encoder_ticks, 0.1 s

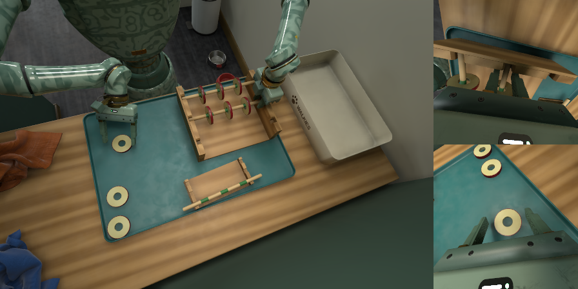R joints 103 27 -112 121 79 -118 -16, 527 -143 840, 65 -28 -71, -39 -92 0, 80. L joints 113 58 -104 94 125 -100 -24, 541 353 884, 0 0 -100, 100 0 0, 25. Torso joints 223. Base. Camera 843 -2 1527, -28 22 -93, 34 93 12
3216,2351,773,3425,2948,702,1864,80,3331,2712,862,3119,3475,905,1772,25,223,0,0,2048

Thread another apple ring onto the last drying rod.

3216,2351,773,3424,2947,703,1863,80,3344,2695,874,3099,3476,901,1775,25,223,0,0,2048
